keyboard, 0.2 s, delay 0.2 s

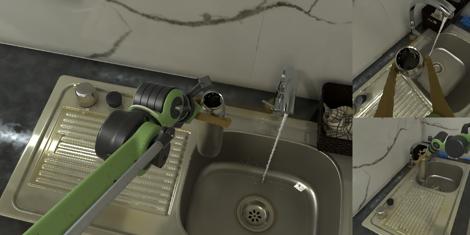R 74 898 597, 47 77 43, 68 -1 -73, 70. Camera 1103, -1 84 54, 100 2 0

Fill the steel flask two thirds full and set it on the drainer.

> a43 w11 q3 x36
